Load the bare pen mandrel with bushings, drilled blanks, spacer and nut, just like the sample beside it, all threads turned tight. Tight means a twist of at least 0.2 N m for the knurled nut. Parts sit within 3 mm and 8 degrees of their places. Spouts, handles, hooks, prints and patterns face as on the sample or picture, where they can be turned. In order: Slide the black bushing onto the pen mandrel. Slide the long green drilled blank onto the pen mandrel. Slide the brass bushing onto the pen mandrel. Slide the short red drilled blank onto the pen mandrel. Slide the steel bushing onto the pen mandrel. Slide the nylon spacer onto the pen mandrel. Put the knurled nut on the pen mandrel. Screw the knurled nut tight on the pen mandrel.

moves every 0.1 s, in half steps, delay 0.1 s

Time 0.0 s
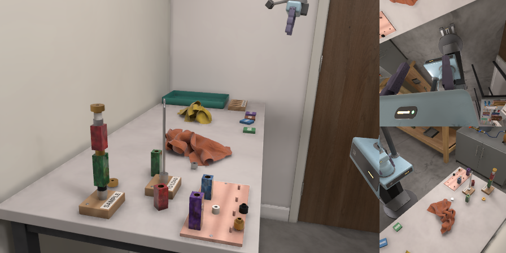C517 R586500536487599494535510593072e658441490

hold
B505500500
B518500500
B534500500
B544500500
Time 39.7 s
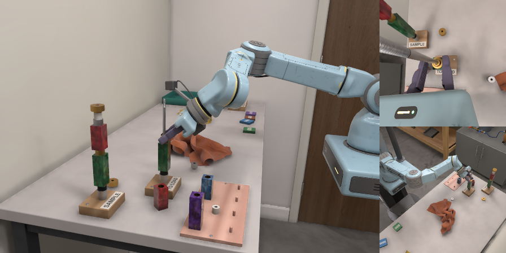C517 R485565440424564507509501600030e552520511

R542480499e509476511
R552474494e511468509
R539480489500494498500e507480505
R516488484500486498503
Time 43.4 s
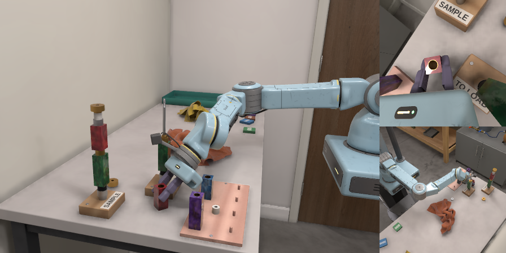C517 R482593418436567461449501586025e550552510

hold
hold
hold
R500488500
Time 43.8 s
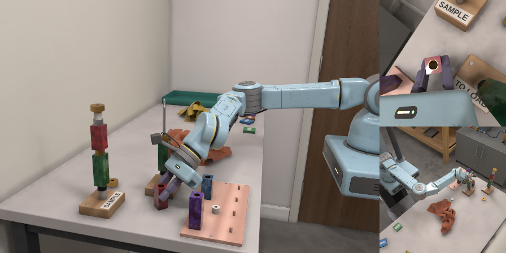C517 R482593418436567461449501586025e550552510

R500474500
R500452502500510500500e498472498
R501436506500522500500
R505420511500530500500
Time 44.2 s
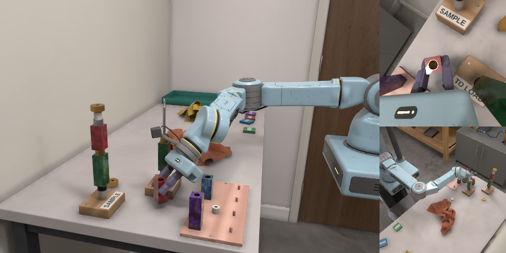C517 R481588418435567463451501587025e550549510

R510414519500532500500e499426494
R515412522500534500500e501426490
R515412522500536500500e505422487
R514410520500536500500e508416483
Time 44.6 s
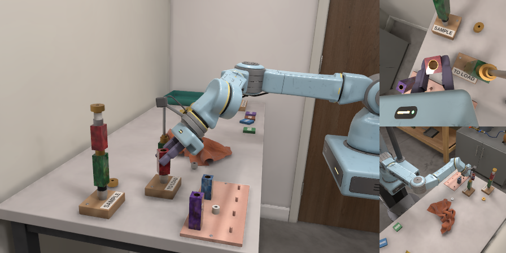C517 R484570422429567479473501596025e549534508

R515410522500534500500e512412480
R515410522502534500500e515412476
R515410524502536498500e519416474
R515414522500536498500e523418473
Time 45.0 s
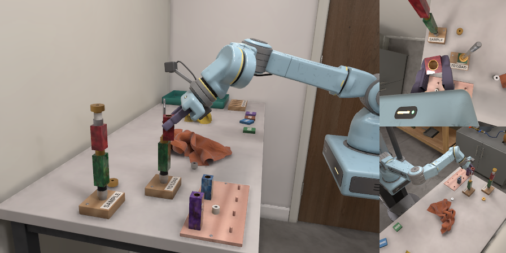C517 R487550427425567498498501600025e552515504

R513418527500534500500e525424477
R504434538500524500500
R495456547500514500500
R491476543500508500500
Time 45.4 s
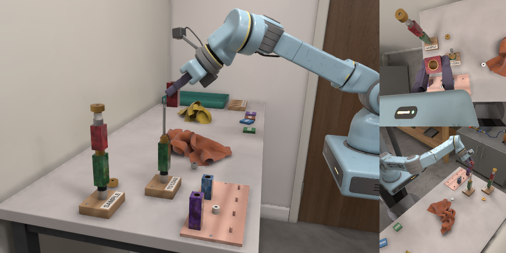C517 R490533433427567515521501598025e557500500

R493490529
R496498515
hold
hold
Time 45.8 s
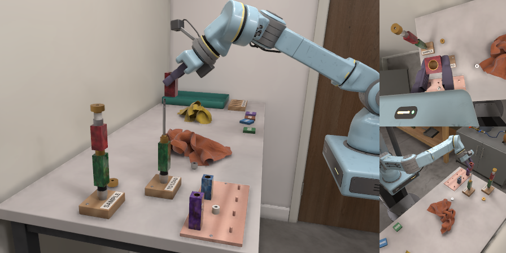C517 R488530440428567517525501597025e559497504

hold
hold
hold
R490502501e494512499
R480504504e490518499
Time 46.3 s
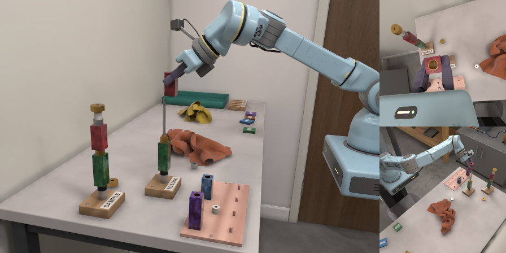C517 R488530440428567517525501597025e559497504

R478510505e492516499
R486514504e494514501
R494526501e492518503
R498538500e493520505
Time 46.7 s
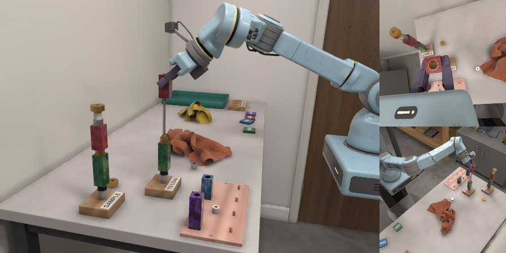C517 R484532440428567517524501597025e557501504

R500552500e491526505
R500564502e489532505
R500570502e487538506
R500570500e486540504
